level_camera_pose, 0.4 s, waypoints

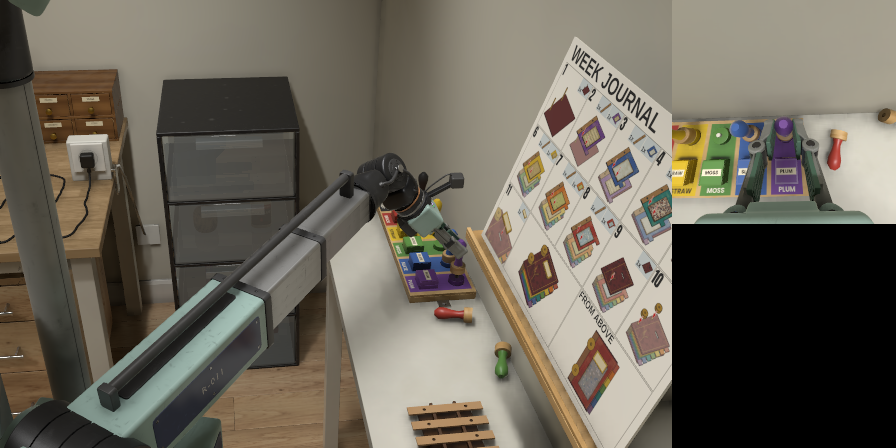R 257 831 1252, 69 72 10, 14 1 -99, 21. Base. Camera 1788, 1 53 85, 100 -3 0
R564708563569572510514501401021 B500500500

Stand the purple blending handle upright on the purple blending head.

R565712563568573511514502401013
